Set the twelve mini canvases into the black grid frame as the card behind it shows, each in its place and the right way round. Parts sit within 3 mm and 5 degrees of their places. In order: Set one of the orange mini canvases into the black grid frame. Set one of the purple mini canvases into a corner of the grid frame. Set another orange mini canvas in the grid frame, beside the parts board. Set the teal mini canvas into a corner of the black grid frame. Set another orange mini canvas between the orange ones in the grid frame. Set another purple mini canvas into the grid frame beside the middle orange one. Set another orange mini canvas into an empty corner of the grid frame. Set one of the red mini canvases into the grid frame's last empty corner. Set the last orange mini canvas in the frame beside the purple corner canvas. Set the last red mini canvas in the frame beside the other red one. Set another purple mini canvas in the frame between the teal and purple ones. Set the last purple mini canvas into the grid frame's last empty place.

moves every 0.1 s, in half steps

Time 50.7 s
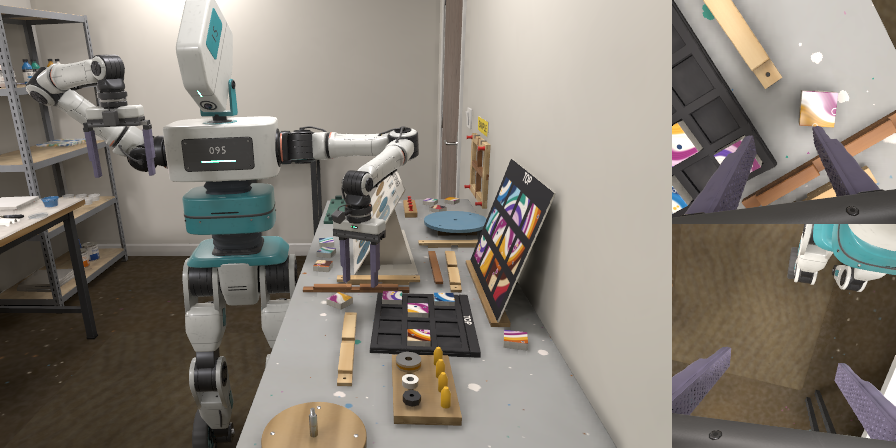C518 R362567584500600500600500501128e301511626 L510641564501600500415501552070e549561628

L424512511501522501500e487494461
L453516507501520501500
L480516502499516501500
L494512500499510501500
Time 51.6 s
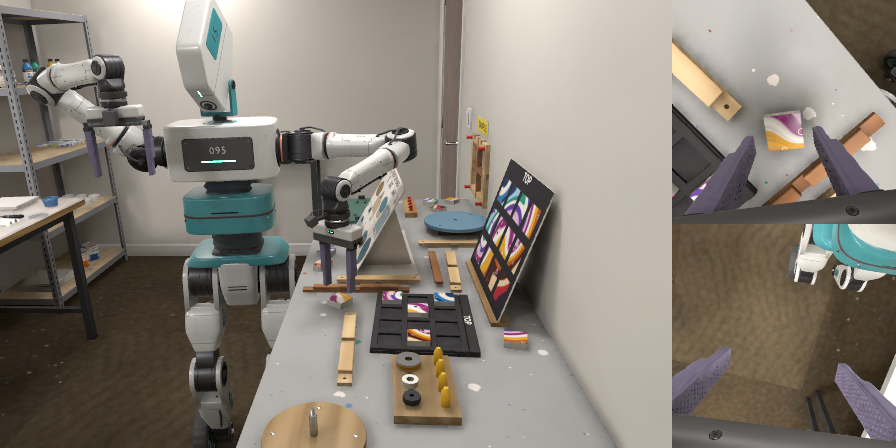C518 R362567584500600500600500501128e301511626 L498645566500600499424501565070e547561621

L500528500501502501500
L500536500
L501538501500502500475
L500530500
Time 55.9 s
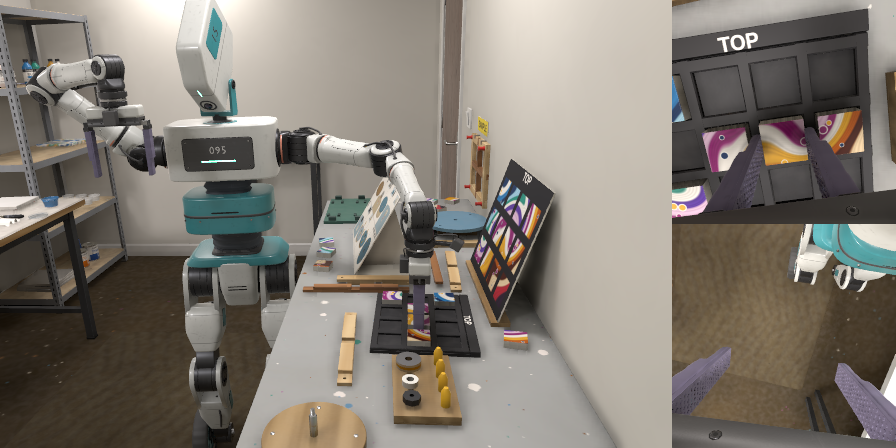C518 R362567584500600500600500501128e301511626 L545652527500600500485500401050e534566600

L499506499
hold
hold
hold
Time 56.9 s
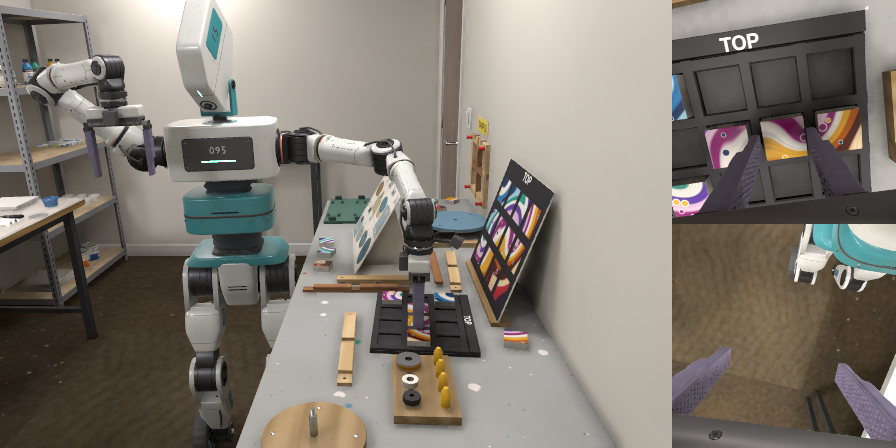C518 R362567584500600500600500501128e301511626 L544649527500600499485499401055e534565600

L479450524500500500510
L458458549
L436474573
L424488586
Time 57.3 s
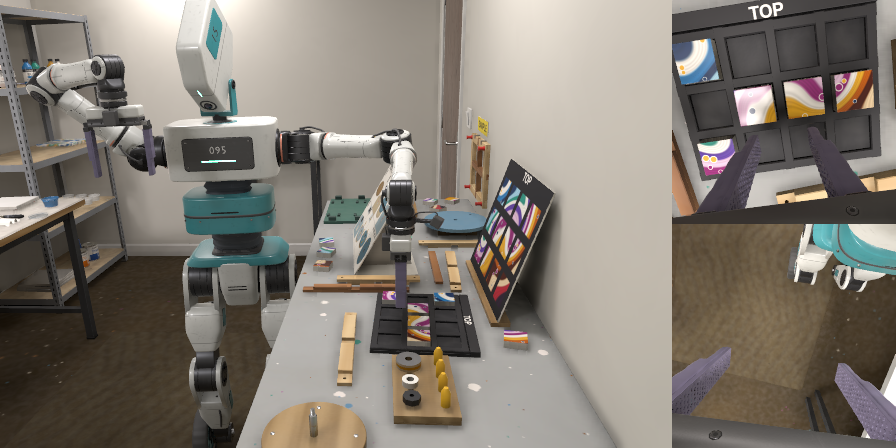C518 R362567584500600500600500501128e301511626 L536641537501600499485499401058e542560612

L420496590
L418498594e523496559
L418500594
L418502594
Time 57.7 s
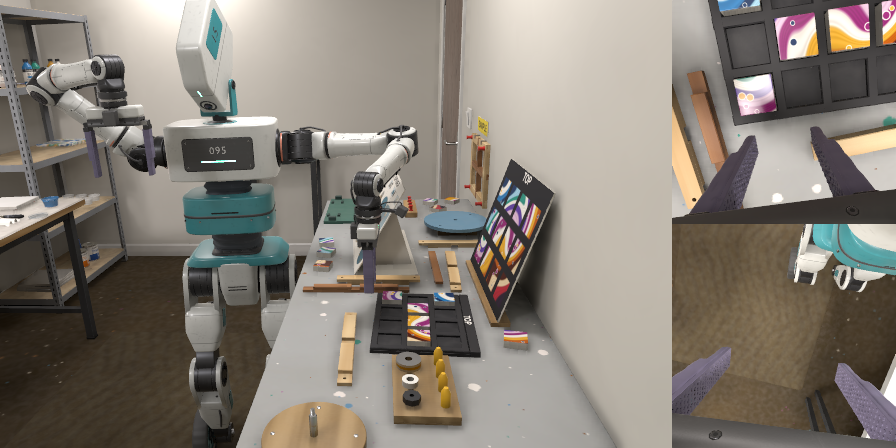C518 R362567584500600500600500501128e301511626 L516640560501600498485498401065e548560626

L418502594
L418500592504500502500
L421500589
L432502580
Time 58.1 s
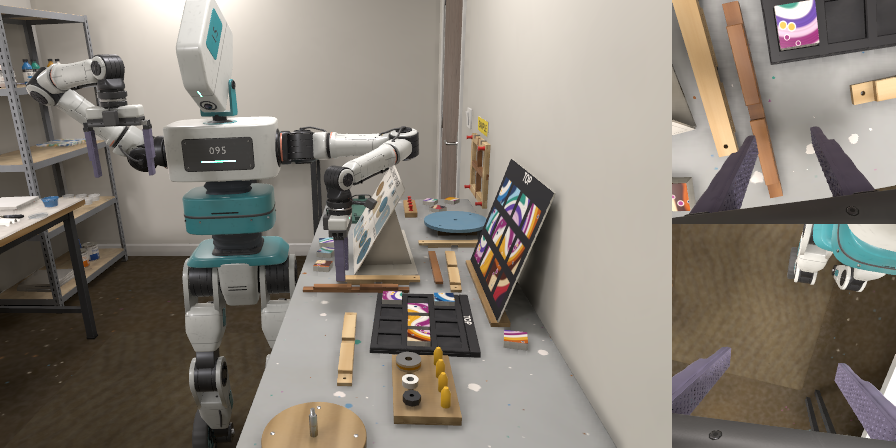C518 R362567584500600500600500501128e301511626 L499640579501600499485499401065e550561633

L444502566
L460502546
L476500527
L489500512
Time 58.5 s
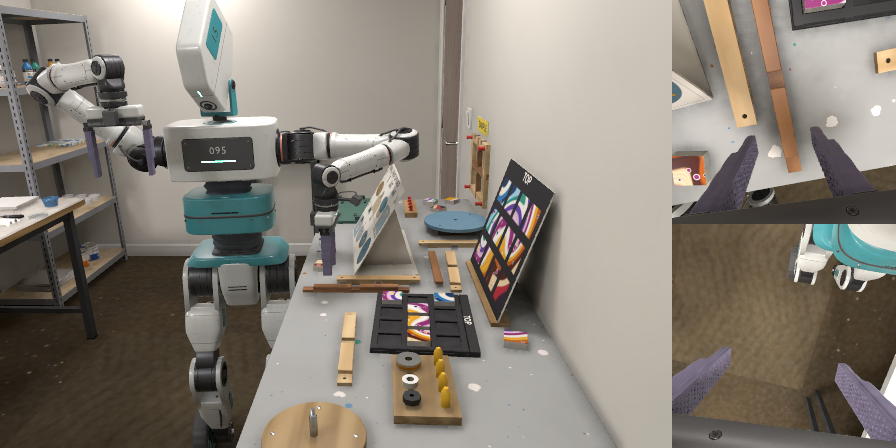C518 R362567584500600500600500501128e301511626 L492640588501600499485500401065e550562634

L496500504
hold
hold
hold
B495500504
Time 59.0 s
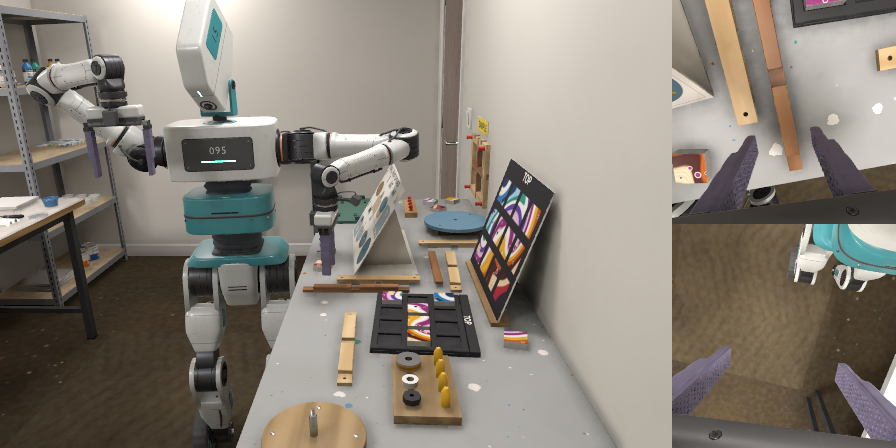C518 R362567584500600500600500501128e301511626 L492640588500600500485500401065e550562634

B486500511
B474500519
B464499527
R501498504 L501500504 B455498534
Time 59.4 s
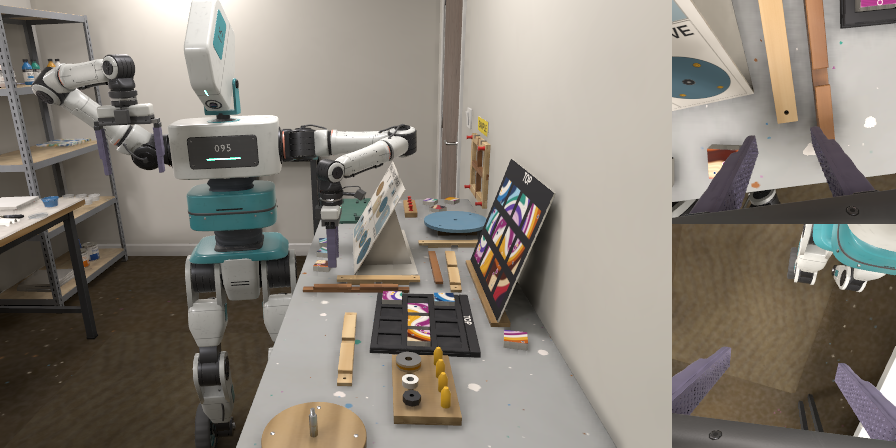C518 R366567593500600500600500508128e302511630 L496641606500600500492500400065e551562651

B447498540
B441498544
B437498547
R500500500 B434497549
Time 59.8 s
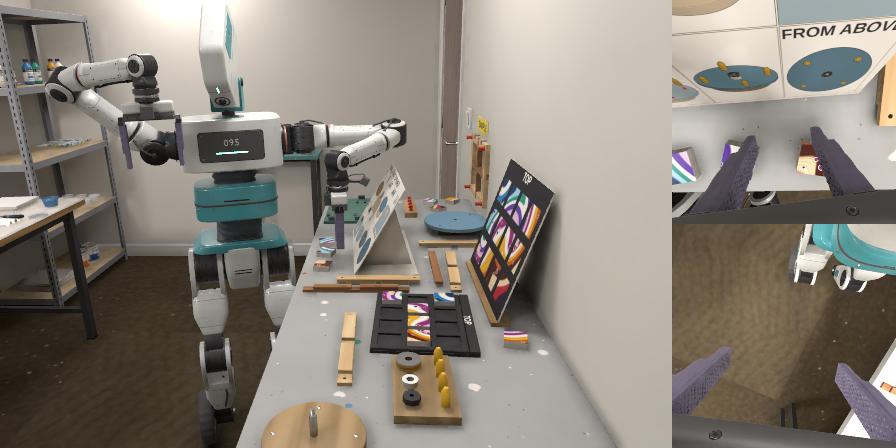C518 R374567613500600500598500521128e305511640 L501641644500600500505500400065e549562694

B434497550
B436497549
R500500500 B439497547
B443497543
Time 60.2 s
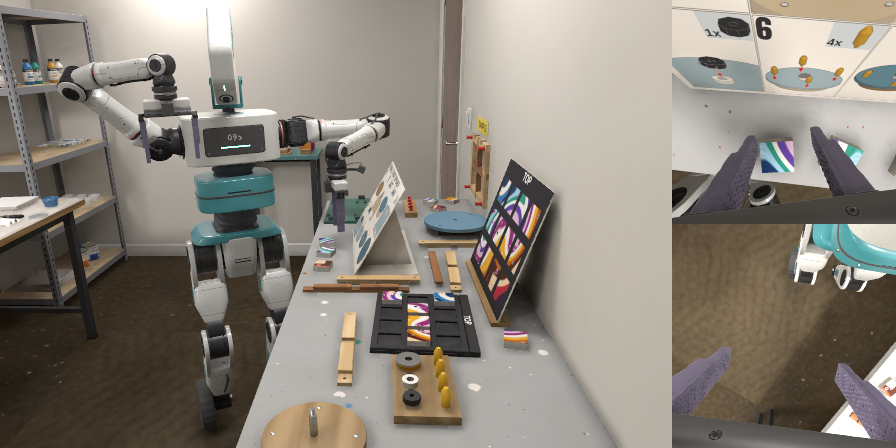C518 R379567636500600500594500535128e307511653 L500641684500600500520500402065e540562742

B450498538
B459499531
B468499524
B478499517
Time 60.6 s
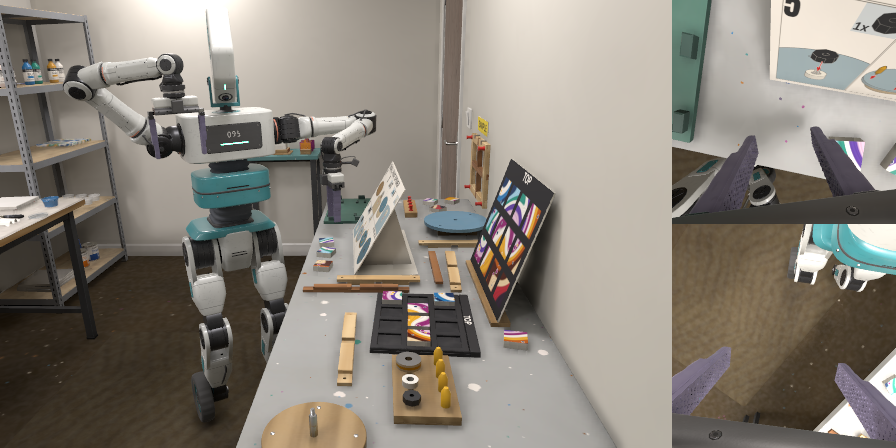C518 R381567650500600500590500544128e307511661 L496641709500600500529500404065e530562773

R497502497 L500500497 B489500509
hold
hold
R501500499
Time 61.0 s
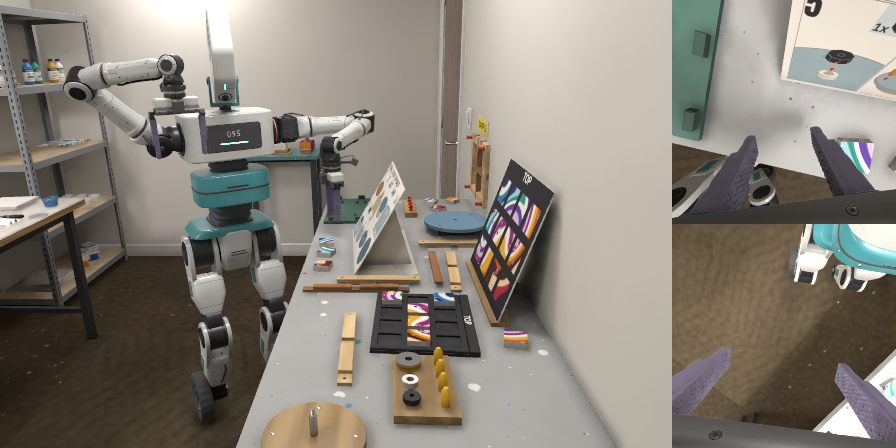C518 R381568650500600500590500544128e307511662 L496641711500600500529500404065e529562778

hold
hold
hold
L500498500
L504492504501494499500
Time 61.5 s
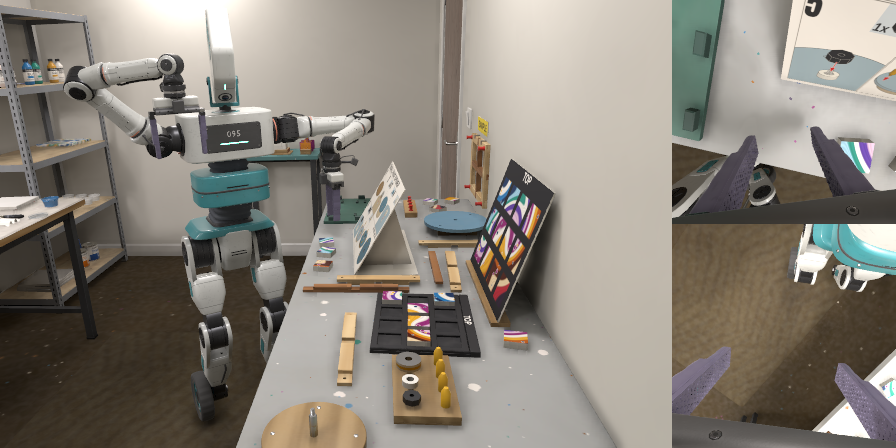C518 R381567651500600500590500544128e307511662 L496640711500600500529500404065e529562778

L512484511502490496500
L533480525502486496500
L553480541502486496500
L573486561502486496500
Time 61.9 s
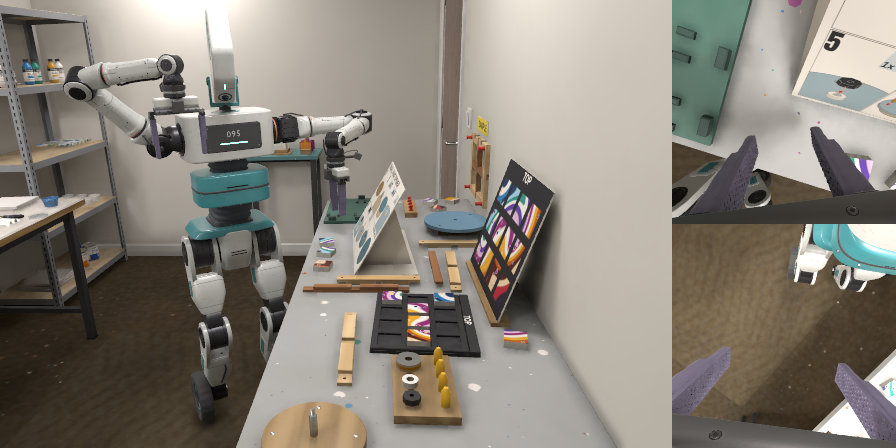C518 R380567651500600500590500544128e307511662 L503637716503600501538500408065e526563786

L586490573502486493500
L595496579503484495500
L599498581503484495500e446526575
L599500581505486493500e451526559
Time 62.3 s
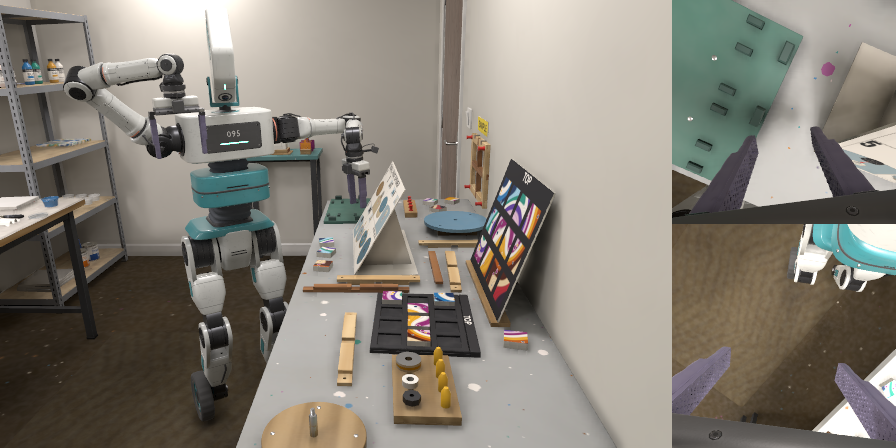C518 R380567651500600500590500544128e307511662 L520635731505600503547500412065e515569806

L599500581505486493500e456520550
L599500581505486493500e464510538
L599500581505486493500e471506528
L599500581505486493500e481504517
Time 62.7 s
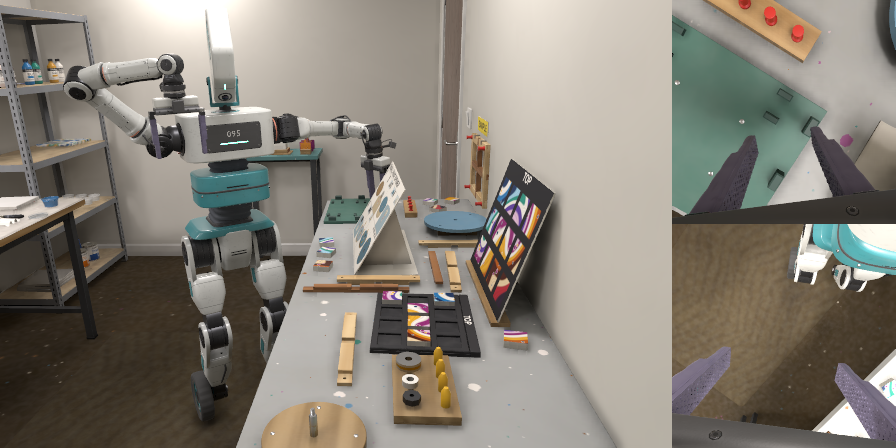C518 R380567651500600500590500544128e307511662 L544635750509599506558500418065e507572815

L599500581505484493500e488502511
L600500579503484495500e497500503
L599500581503486495500e504500496
L600498579505486493500e512496489
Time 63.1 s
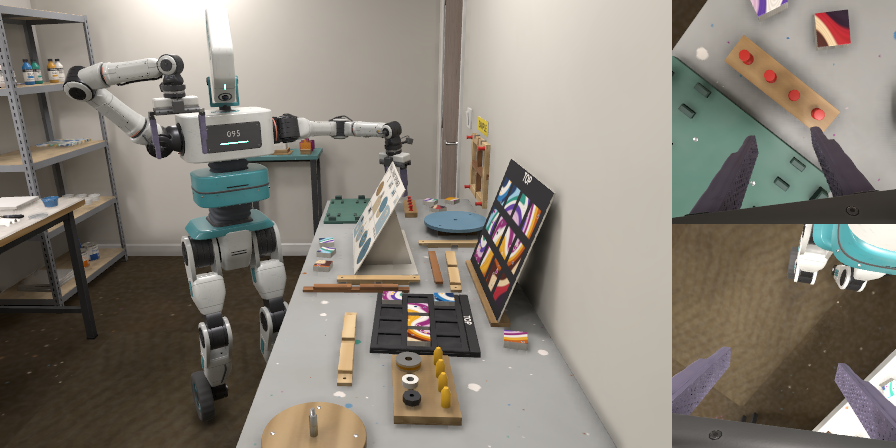C518 R380567651500600500590500544128e307511662 L565635768510599510567500425065e505572816

L600498579505486493500e518492484
L600500579505486493500e525488477
L600502579506486495500e535486467
L599504575507486493500e538488458
